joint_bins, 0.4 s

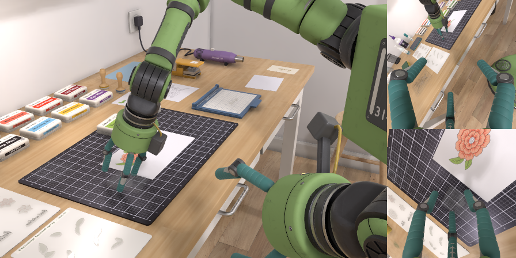R joints -55 130 27 112 -105 52 131, 487 -348 25, 27 -21 -94, -91 -38 -17, 59. L joints 32 38 -19 131 -91 78 -23, 392 41 189, 13 -85 -52, -99 -12 -6, 102. Torso joints 619. Camera 590 402 500, -30 -84 -44, -94 33 1

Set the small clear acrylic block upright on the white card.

149 124 128 134 145 140 114 123 128 128 128 128 128 128 128 255 128
